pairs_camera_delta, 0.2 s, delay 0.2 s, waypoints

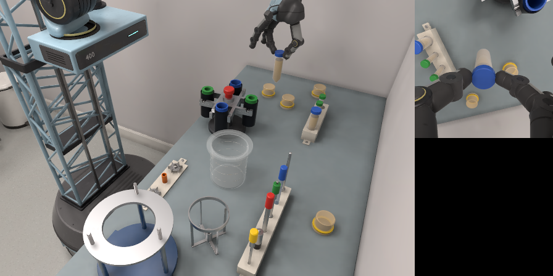R 242 -293 1075, 0 76 65, -66 -49 57, 29, tips 0 -28 176, 30 96 175, 0 25 178, -30 95 176. Base. Camera 746, 0 -76 -65

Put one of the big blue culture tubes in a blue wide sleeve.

position x=-104 y=-26 z=-22 rotation rx=+0.3 ry=-2.3 rz=-1.2 grip=-14 thumb thumb_x=+0 thumb_y=+8 thumb_z=-2 index index_x=+0 index_y=+0 index_z=+0 middle middle_x=+0 middle_y=-10 middle_z=-3 ring ring_x=+0 ring_y=+0 ring_z=+0 | base forward=+0 left=+0 turn_left=+0.0
